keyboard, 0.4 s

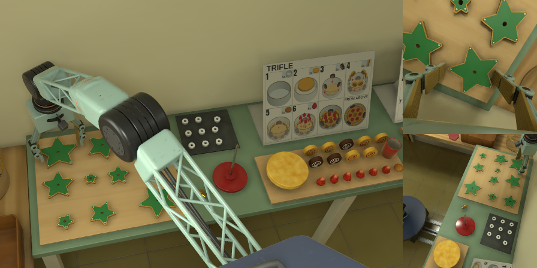R -372 1396 960, 0 100 0, -85 0 -53, 125. Base. Camera 1424, 6 80 60, 100 -8 0

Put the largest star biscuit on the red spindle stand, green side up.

> x16
